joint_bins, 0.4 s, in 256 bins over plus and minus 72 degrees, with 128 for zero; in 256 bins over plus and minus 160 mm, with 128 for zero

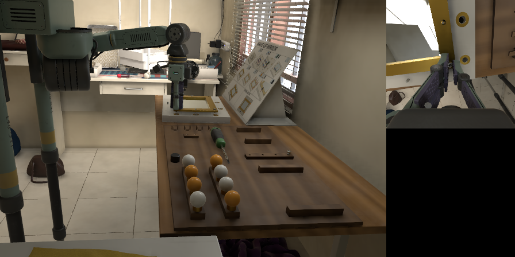R joints -104 93 77 124 80 99 167, 518 259 54, 1 0 -100, -14 -99 0, 7. Torso joints 590. Base. Camera 493 -881 366, 7 94 -33, 100 -6 5

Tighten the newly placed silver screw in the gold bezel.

127 132 130 128 126 124 74 47 128 128 128 128
